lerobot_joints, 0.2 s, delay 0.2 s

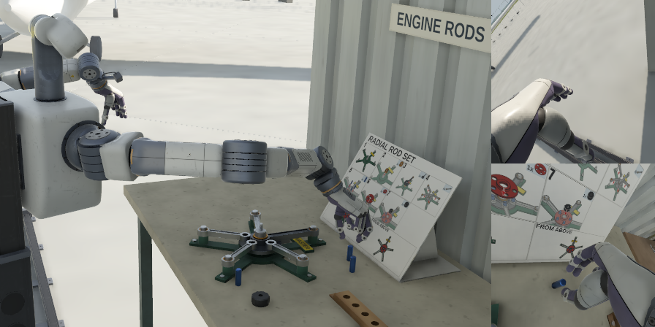R joints 101 59 -116 79 -120 66 -96, 634 -509 74, 0 0 -100, 60 -80 0, 28, tips 15 25 124, 24 68 125, 7 68 125, -10 40 66, -21 39 60. L joints 99 90 -85 120 -113 80 -124, 470 450 202, 0 0 -100, -91 -42 0, 96, tips 15 12 123, 21 -106 124, 4 -106 125, -13 -107 122, -28 -104 102. Torso joints 683. Base. Camera -609 -1533 796, 61 72 -32, 77 -64 3
{"right_j1.pos": 100.7, "right_j2.pos": 59.2, "right_j3.pos": -115.8, "right_j4.pos": 79.2, "right_j5.pos": -119.8, "right_j6.pos": 66.4, "right_j7.pos": -96.3, "right_grip.pos": 29, "right_thumb_x.pos": 15.0, "right_thumb_y.pos": 25.4, "right_thumb_z.pos": 124.5, "right_index_x.pos": 23.9, "right_index_y.pos": 67.9, "right_index_z.pos": 125.1, "right_middle_x.pos": 6.8, "right_middle_y.pos": 68.4, "right_middle_z.pos": 125.3, "right_ring_x.pos": -10.0, "right_ring_y.pos": 39.8, "right_ring_z.pos": 65.8, "right_little_x.pos": -21.1, "right_little_y.pos": 39.4, "right_little_z.pos": 59.7, "left_j1.pos": 99.2, "left_j2.pos": 89.8, "left_j3.pos": -85.3, "left_j4.pos": 120.1, "left_j5.pos": -113.3, "left_j6.pos": 80.4, "left_j7.pos": -124.5, "left_grip.pos": 100, "left_thumb_x.pos": 15.1, "left_thumb_y.pos": 12.0, "left_thumb_z.pos": 123.1, "left_index_x.pos": 21.1, "left_index_y.pos": -105.6, "left_index_z.pos": 124.2, "left_middle_x.pos": 4.0, "left_middle_y.pos": -106.2, "left_middle_z.pos": 125.3, "left_ring_x.pos": -12.5, "left_ring_y.pos": -106.9, "left_ring_z.pos": 121.5, "left_little_x.pos": -28.1, "left_little_y.pos": -104.4, "left_little_z.pos": 102.2, "t1.pos": 682.7, "forward.pos": 0.0, "left.pos": 0.0, "turn_left.pos": 0.0}

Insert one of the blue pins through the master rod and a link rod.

{"right_j1.pos": 97.9, "right_j2.pos": 58.5, "right_j3.pos": -116.0, "right_j4.pos": 77.9, "right_j5.pos": -120.7, "right_j6.pos": 64.0, "right_j7.pos": -94.1, "right_grip.pos": 29, "right_thumb_x.pos": 15.3, "right_thumb_y.pos": 25.8, "right_thumb_z.pos": 124.6, "right_index_x.pos": 23.9, "right_index_y.pos": 67.6, "right_index_z.pos": 125.1, "right_middle_x.pos": 6.7, "right_middle_y.pos": 68.5, "right_middle_z.pos": 125.2, "right_ring_x.pos": -10.1, "right_ring_y.pos": 40.0, "right_ring_z.pos": 65.0, "right_little_x.pos": -21.6, "right_little_y.pos": 39.3, "right_little_z.pos": 59.1, "left_j1.pos": 99.2, "left_j2.pos": 89.8, "left_j3.pos": -85.3, "left_j4.pos": 120.1, "left_j5.pos": -113.3, "left_j6.pos": 80.4, "left_j7.pos": -124.5, "left_grip.pos": 100, "left_thumb_x.pos": 15.0, "left_thumb_y.pos": 12.0, "left_thumb_z.pos": 123.1, "left_index_x.pos": 21.1, "left_index_y.pos": -105.6, "left_index_z.pos": 124.2, "left_middle_x.pos": 3.9, "left_middle_y.pos": -106.2, "left_middle_z.pos": 125.3, "left_ring_x.pos": -12.6, "left_ring_y.pos": -106.9, "left_ring_z.pos": 121.5, "left_little_x.pos": -28.2, "left_little_y.pos": -104.4, "left_little_z.pos": 102.2, "t1.pos": 682.7, "forward.pos": 0.0, "left.pos": 0.0, "turn_left.pos": 0.0}
